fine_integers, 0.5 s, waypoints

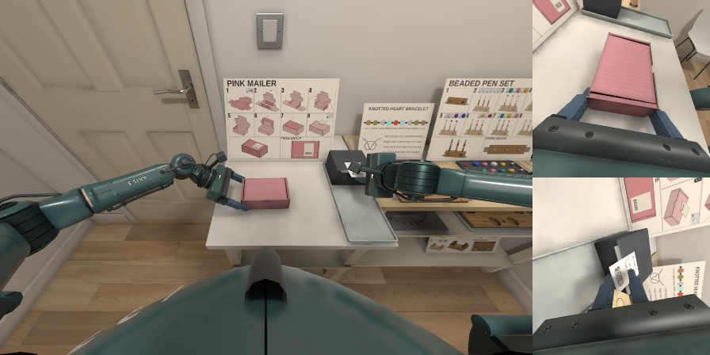R 502 -292 91, 75 -1 -66, 66 -2 75, 25. L 474 64 20, -1 -81 -58, -100 1 0, 92. Base. Head 0 46. Camera 110 0 477, 70 0 -72, 0 -100 0
50196,-29189,9073,17372,17049,7731,2508,47373,6420,2001,16440,-16580,8392,9228,0,0,0,-15,8021

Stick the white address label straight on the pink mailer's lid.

50382,-29197,9196,17326,17006,7775,29,47391,6413,1996,16419,-16589,8374,9116,6,6,4,-8,8018
